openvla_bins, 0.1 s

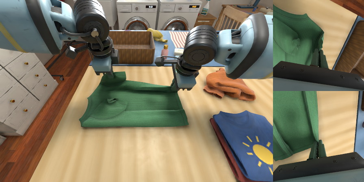R 156 -19 457, 1 44 90, -1 -90 44, 4. L -102 -66 437, 0 44 90, 0 -90 44, 4. Base. Camera 1174, 0 -67 -74

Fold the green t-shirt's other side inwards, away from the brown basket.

128 130 127 135 128 128 5 128 134 124 133 129 129 6 128 128 128
